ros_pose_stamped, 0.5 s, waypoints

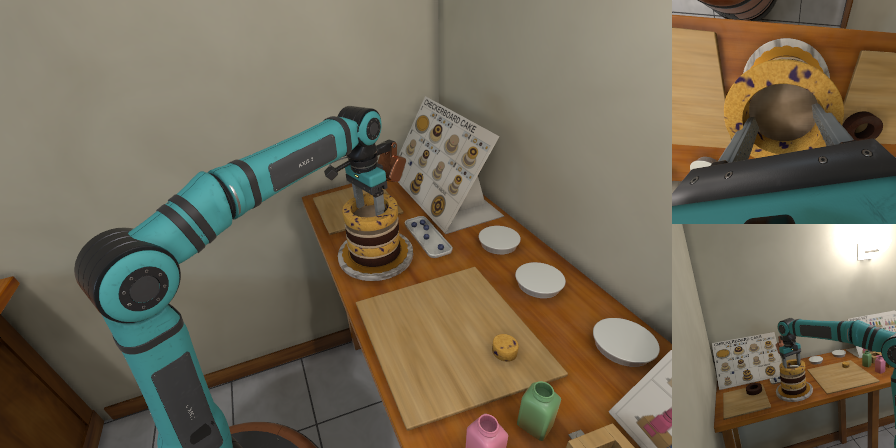R 669 -20 162, 0 -1 -100, 28 96 -1, 76. Base. Camera 39 -569 702, 56 61 -56, 65 -74 -16
pose: {position: {x: 0.6694, y: -0.0201, z: 0.1617}, orientation: {x: 0.143, y: 0.990, z: -0.005, w: 0.000}}
gripper: {position: 0.0759}
base: {forward: 0.0000, left: 0.0000, turn_left: 0.000}

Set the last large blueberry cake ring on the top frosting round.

pose: {position: {x: 0.6710, y: -0.0173, z: 0.1609}, orientation: {x: 0.143, y: 0.990, z: -0.003, w: 0.000}}
gripper: {position: 0.0794}
base: {forward: 0.0001, left: 0.0000, turn_left: 0.000}
